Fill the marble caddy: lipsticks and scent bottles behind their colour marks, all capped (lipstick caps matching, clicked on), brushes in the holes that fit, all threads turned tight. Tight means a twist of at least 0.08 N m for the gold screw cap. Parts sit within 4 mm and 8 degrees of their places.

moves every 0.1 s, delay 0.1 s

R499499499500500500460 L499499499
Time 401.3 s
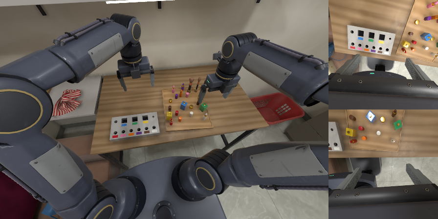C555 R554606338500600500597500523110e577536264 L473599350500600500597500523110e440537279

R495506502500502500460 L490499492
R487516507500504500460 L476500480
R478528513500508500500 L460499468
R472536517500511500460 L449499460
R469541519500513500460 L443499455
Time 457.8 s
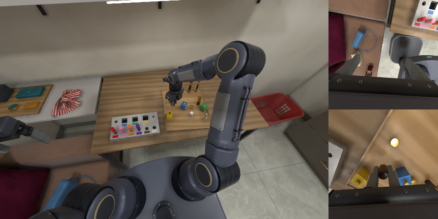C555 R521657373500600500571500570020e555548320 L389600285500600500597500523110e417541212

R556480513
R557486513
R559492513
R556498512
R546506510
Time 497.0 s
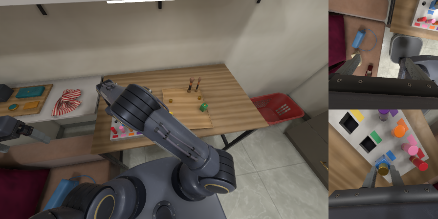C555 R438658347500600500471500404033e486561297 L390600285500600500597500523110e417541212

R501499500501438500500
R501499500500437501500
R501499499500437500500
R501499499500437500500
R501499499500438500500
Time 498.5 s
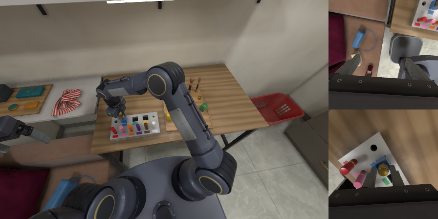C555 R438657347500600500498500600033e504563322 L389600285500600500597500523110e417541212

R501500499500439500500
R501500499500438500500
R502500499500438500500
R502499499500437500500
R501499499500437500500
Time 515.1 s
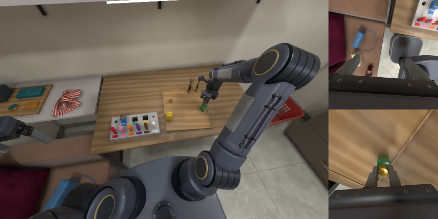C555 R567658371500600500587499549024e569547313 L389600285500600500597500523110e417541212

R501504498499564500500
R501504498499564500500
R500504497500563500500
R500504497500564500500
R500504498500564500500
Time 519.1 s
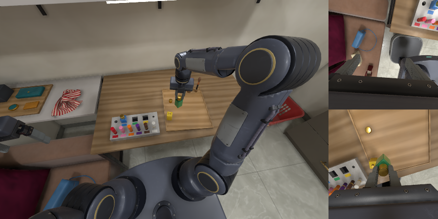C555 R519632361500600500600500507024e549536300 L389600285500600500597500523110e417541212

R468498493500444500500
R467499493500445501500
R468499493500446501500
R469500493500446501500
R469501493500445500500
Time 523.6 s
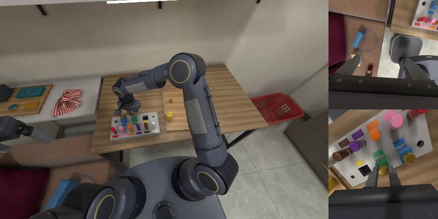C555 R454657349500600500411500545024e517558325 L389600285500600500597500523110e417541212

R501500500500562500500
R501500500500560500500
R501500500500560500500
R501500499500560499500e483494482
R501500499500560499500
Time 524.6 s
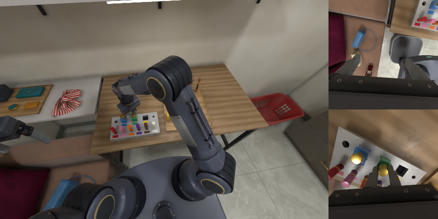C555 R454658349500600500589500546024e502552308 L389600285500600500597500523110e417541212

R501500499500560500500
R501500499500561500500
R501500499500562500500
R501500499500561500500
R500500499500561500500
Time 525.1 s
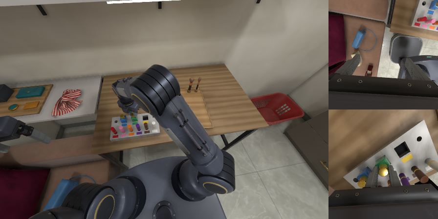C555 R455658350500600500576499435024e494554299 L389600285500600500597500523110e417541212

R500500499500559500500e482508481
R500500499500562501500
R501500499501560501500
R501500499501561500500
R501500500500560500500
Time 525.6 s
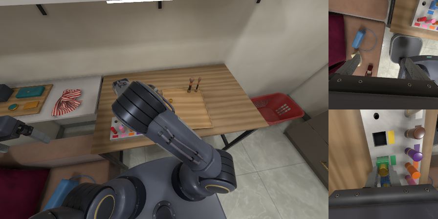C555 R454658349500600500489500401024e485557290 L389599285500600500597500523110e417541212

R501500500500560500500
R501500499500554500500
R501500499500545500500
R501500499500526500500
hold
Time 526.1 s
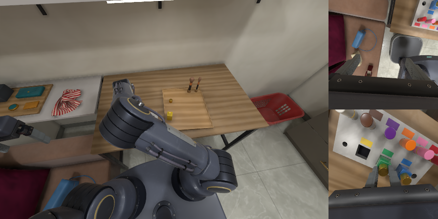C555 R454658350500600500419500442024e480562285 L389599285500600500597500523110e417541212

hold
hold
R501499499499499500510
R501499499499498500509
hold
hold
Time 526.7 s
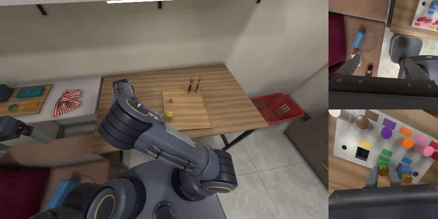C555 R454658349500600500419500442033e480562285 L389600285500600500597500523110e417541212

hold
R501499500500497500500
R501499500500484500500
R501499500500468501500
R501499499500453501500e510491509
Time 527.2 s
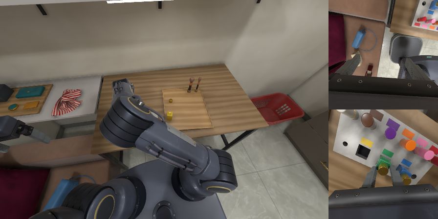C555 R454657350500600499440499420033e481561287 L390600285500600500597500523110e417541212

R501499499500444500500
R501499499500441500500
R501499500500441501500
R501499500500440501500
R501499499500441500500
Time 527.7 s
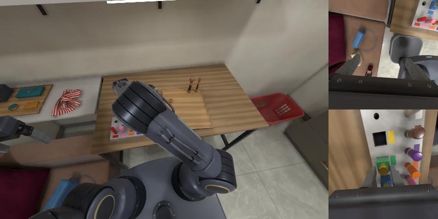C555 R454657350500600500530500405033e489556294 L389600285500600500597500523110e417541212

R501499499500441500500
R501499499500441501500
R501499500500440501500
R501500499500441500500
R501500499500441500500
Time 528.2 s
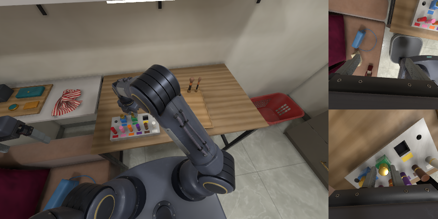C555 R454657349500600500599500490033e497553303 L389600285500600500597500523110e417541212

R501500499500441500500
R502499500500440500500e513499515
R501499499500441500500
R501499499500440500500
R501499499500440500500
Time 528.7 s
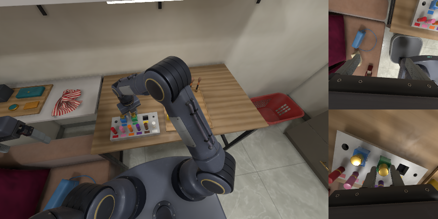C555 R454658349500600500565500576033e505553311 L389600285500600500597500523110e417541212

R502499500500441500500
R501500500500441500500
R501500499500442500500
R501499499500441500500
R501499499499441500500
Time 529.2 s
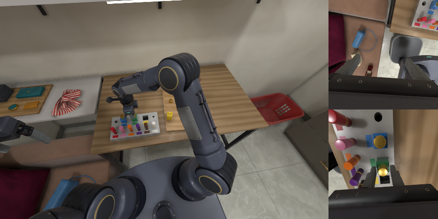C555 R454658349500600500465500594033e512555319 L389600285500600500597500523110e417541212

R501499500499441500500
R501500500500442501500
R501499499500441501500
R501499499500440500500
R501499499500442500500e508508510
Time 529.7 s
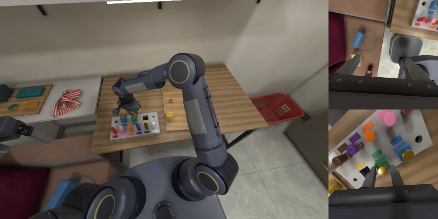C555 R454658349500600500401500515033e518560327 L389600285500600500597500523110e417541212

R501500499500449501500
R501500499500457501500
R501500500500474500500
R501499500500490500500
R501499499
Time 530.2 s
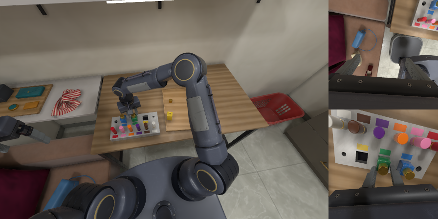C555 R454658349500600500410500456033e521562330 L389600285500600500597500523110e417541212

hold
R501499499500500500467
R501499499500501500500
R501499499500502500500
hold
hold
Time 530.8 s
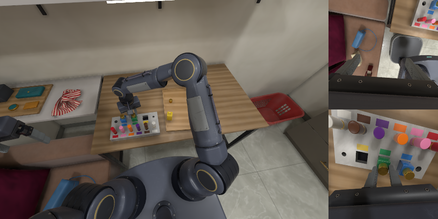C555 R454657349500600500410500457024e521562330 L389600285500600500597500523110e417541212

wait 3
R501500500500503500500
R501500499500517500500
R501500499501534500500
R501500499501549500500
R501500500500557500500
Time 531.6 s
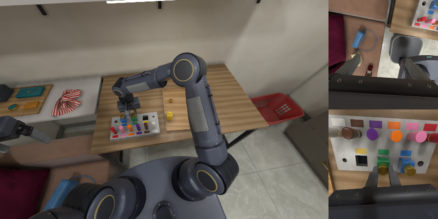C555 R454657349500600500400500498023e519560328 L389600285500600500597500523110e417541212

R501500500500561500500
R501500499500560500500
R500500499500561500500
R500500499500561500500
R501500500500561500500
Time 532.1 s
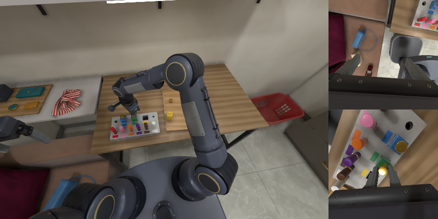C555 R454657349500600500443500582023e513555320 L389600285500600500597500523110e417541212

R501500500500561500500
R501500500500562500500
R501500499500561500500
R501501499500561500500
R501501499500561500500e482497480
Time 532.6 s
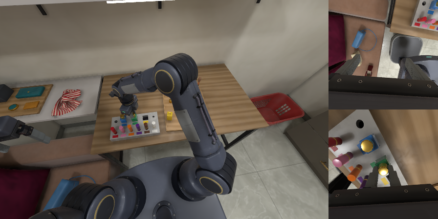C555 R454658350500600500557500582023e506553312 L389600285500600500597500523110e417541212

R500501499500561499500
R500501499500562499500
R501501499500562500500
R501501499500562501500
R501501499500562500500
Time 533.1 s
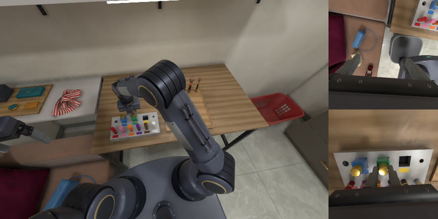C555 R454658350500600500599500485023e497553303 L389600285500600500597500523110e417541212

R500501499500560500500
R501501499501562500500
R501501500501562500500
R501501500501562500500
R501501500500560500500
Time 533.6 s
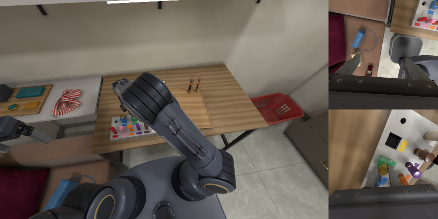C555 R454658349500600500543499410023e489556294 L389600286500600500597500523110e417541212

R501501500500562500500
R501501500501561500500
R501501499501559500500
R501501499501552500500e485512485
R501501499500540500500
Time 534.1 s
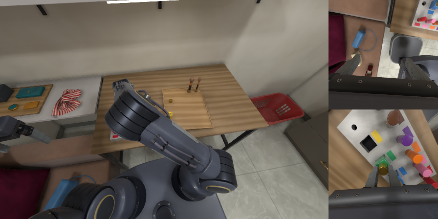C555 R454658350500600500435500424023e481561287 L389600286500600500597500523110e417541212

R501501499500528500500
R501501499499515500500
R501501498499506500500
hold
hold
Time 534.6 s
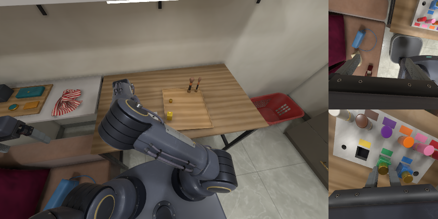C555 R454658350500600500418500443024e479563285 L389600285500600500597500523110e417541212

R501500498500500500513
R501499498
hold
hold
hold
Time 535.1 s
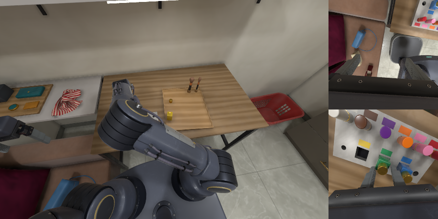C555 R454658349500600500418500443037e479563285 L390600285500600500597500523110e417541212

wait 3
R502498499
R502495500
R502488500500497500500
R503483501500491500500
R511483506500474500500
R520487513500458500500
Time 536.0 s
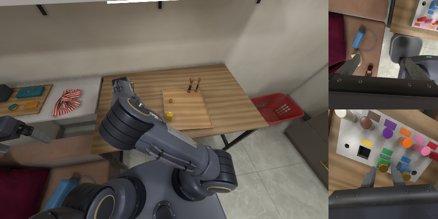C555 R456652351500600500428500430037e483559286 L390600286500600500597500523110e417541212

R526490517500448501500
R528494517500446500500e525485523
R528496517500445500500e525488523
R527497517500446500500e526490524
R528498517500446500500e528490525
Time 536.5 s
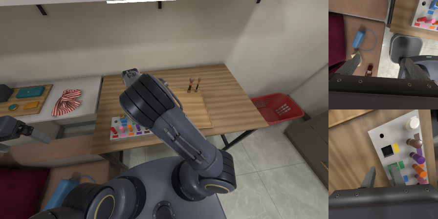C555 R470649360500600500515500401037e496551297 L389599285500600500597500523110e417541212

R528499517500447500500e528492524
R528500517500446500500e528494524
R527500518500446500500
R527500517500447500500
R528501518500446500500
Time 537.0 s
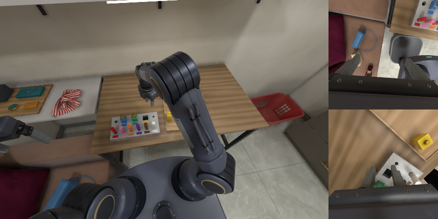C555 R482649368500600500585500447037e511548309 L389600285500600500597500523110e417541212

R528501517500446500500
R527501517500447500500
R527502517500446500500
R528503517500446500500
R528503518500446500500
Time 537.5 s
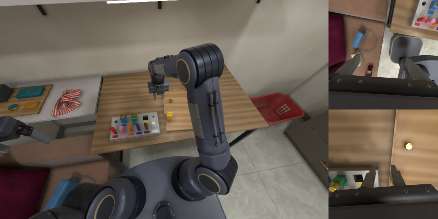C555 R497651378500600500588500548037e527549319 L389600285500600500597500523110e417541212

R527503517500446500500
R526504517500446500500
R526504517500447500500
R523506514500454500500
R517506510500465501500e513508509
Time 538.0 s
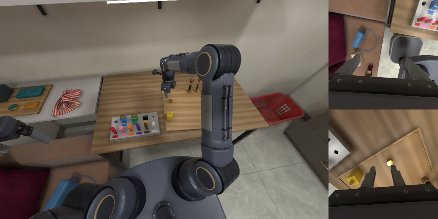C555 R509653386500600500521500598037e540554327 L389600285500600500597500523110e417541212

R509504505500479500500
hold
hold
R501499499
hold
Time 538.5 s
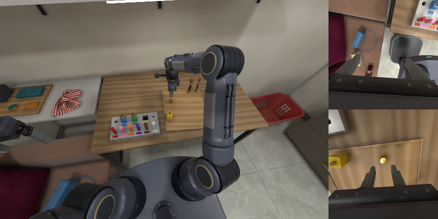C555 R513654388500600500496500600037e542555328 L389600285500600500597500523110e417541212

hold
hold
R501500499
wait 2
R501499499
hold
R501510499
R501530500500500501500
R502542500
